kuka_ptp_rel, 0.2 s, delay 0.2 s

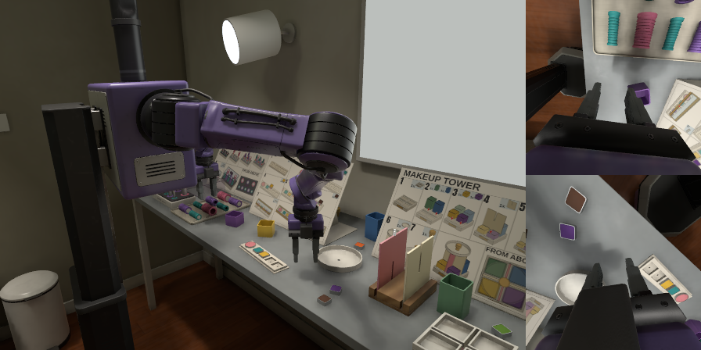R joints 84 54 60 112 52 71 -9, 407 -221 69, 0 0 -100, -81 59 0, 44. L joints 123 74 25 134 -89 -71 -10, 330 290 132, 0 0 -100, 100 2 0, 44. Torso joints 833. Base. Camera -150 -916 570, 50 82 -28, 85 -53 -4

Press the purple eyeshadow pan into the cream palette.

R: PTP_REL {A1 -0.03, A2 2.75, A3 0.05, A4 -2.45, A5 1.69, A6 -0.84, A7 1.40}
L: PTP_REL {A1 -0.02, A2 -0.01, A3 0.01, A4 -0.06, A5 0.03, A6 0.03, A7 -0.07}
